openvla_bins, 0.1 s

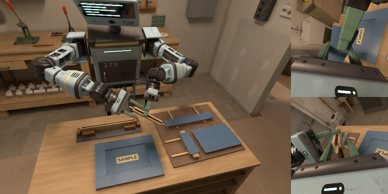R -34 71 833, 88 46 8, -44 87 -22, 46. L -4 83 836, -29 94 -19, -17 15 97, 55. Base. Camera 869, 3 -78 -62

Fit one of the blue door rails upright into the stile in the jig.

128 128 128 129 128 128 14 128 128 128 128 128 128 104 128 128 128
